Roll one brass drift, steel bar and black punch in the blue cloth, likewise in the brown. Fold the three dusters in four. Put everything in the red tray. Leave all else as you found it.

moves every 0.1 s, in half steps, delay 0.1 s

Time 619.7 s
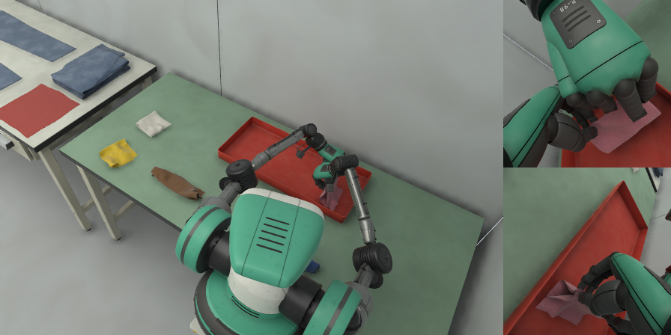C548 R577787485534594507420525554000t515540624i523553625m506552625r490543556l478542551e599761395 L589787503527596496420525554000t516465624i524450625m506453625r490457556l478458551e496750467

R482518511 L481518513496500494500
R482518511497500495500 L481518513497500495500
R482520511497500495500 L481520513497500497500
R479518512 L484520511497500497500
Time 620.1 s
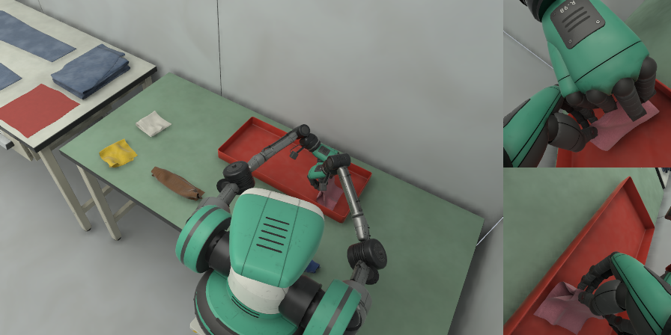C548 R573791488537593504421529554000t515540624i523553625m506552625r490543556l478542551e595761398 L585790506531595494421529554000t516465624i524450625m506453625r490457556l478458551e494753467

R481518513497500497500e488490511 L484520511497500495500
R482520511497500497500e490486511 L484520511
R484520511497500495500e488488511 L484520511499500497500
R482518511e486490510 L484518511497500497500
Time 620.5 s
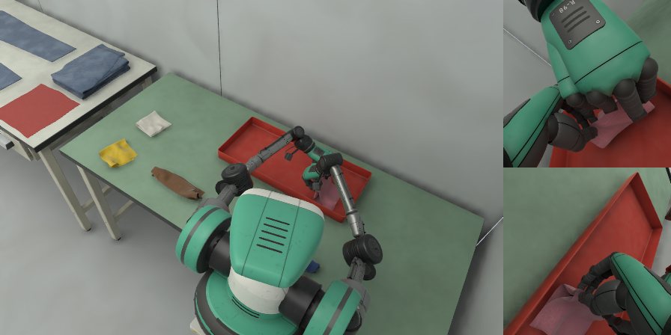C548 R570795490540592502422533553000t515540624i523553625m506552625r490543556l478542551e592759400 L582795508533594492422532553000t516465624i524450625m506453625r490457556l478458551e492755467

R482520511499500497500e484490509 L482522511497500495500
R482520511499500497500e484488511 L484520511497500495500
R482520511497500497500e482490511 L484520511
R484518509e482490511 L484520511499500497500
